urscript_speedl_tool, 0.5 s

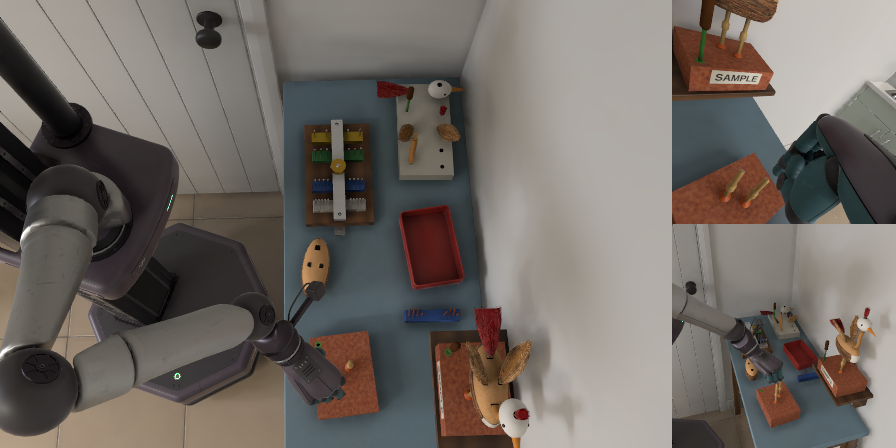R -3 1196 102, 23 97 -1, 64 -16 -75, 0, tips 21 44 80, 17 47 124, 6 44 75, -10 40 66, -22 39 60. Base. Camera 2178, 0 95 31, 100 0 0

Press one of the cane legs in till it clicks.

speedl(in_tool([0.003, -0.012, 0.026, -0.28, -0.12, 0.05]), a=5)
rq_move(255)
set_thumb([0.000, 0.000, 0.000])
set_index([0.000, 0.000, 0.000])
set_middle([0.000, 0.000, 0.000])
set_ring([0.000, 0.000, 0.000])
set_little([0.000, 0.000, 0.000])
set_base([0.000, 0.000, 0.000])
